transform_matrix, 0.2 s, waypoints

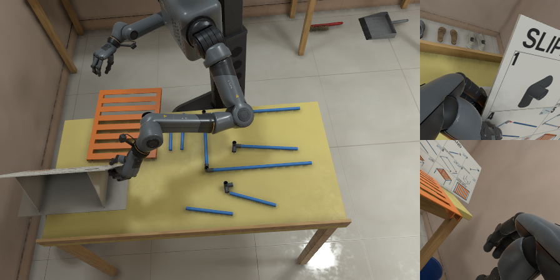R 465 -173 786, 52 26 -82, 74 35 58, 35, tips 16 21 123, 26 72 124, 6 72 124, -13 40 67. L 575 418 918, 61 -62 -50, -39 -78 49, 13, tips 17 -32 124, 25 -61 125, 6 -61 125, -13 -40 66. Base. Camera 453 1108 2051, -18 -47 -86, -89 46 -6
right matrix: -0.437 0.737 0.516 0.465 0.899 0.355 0.256 -0.173 0.005 0.576 -0.818 0.786; gripper: 0.035; thumb: 0.016 0.021 0.123; index: 0.026 0.072 0.124; middle: 0.006 0.072 0.124; ring: -0.013 0.040 0.067
left matrix: 0.695 -0.388 0.605 0.575 0.103 -0.779 -0.619 0.418 0.712 0.493 -0.501 0.918; gripper: 0.013; thumb: 0.017 -0.032 0.124; index: 0.025 -0.061 0.125; middle: 0.006 -0.061 0.125; ring: -0.013 -0.040 0.066
base: 0.000 0.000 0.000

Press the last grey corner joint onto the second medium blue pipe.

right matrix: -0.437 0.739 0.513 0.465 0.899 0.354 0.257 -0.173 0.009 0.573 -0.819 0.786; index: 0.026 0.072 0.125; middle: 0.006 0.073 0.124; ring: -0.013 0.040 0.066
left matrix: 0.697 -0.385 0.605 0.576 0.102 -0.782 -0.615 0.418 0.710 0.490 -0.506 0.918; gripper: 0.004; thumb: 0.017 -0.037 0.124; index: 0.025 -0.056 0.125; middle: 0.006 -0.056 0.125; ring: -0.013 -0.041 0.067
base: 0.000 0.000 0.001
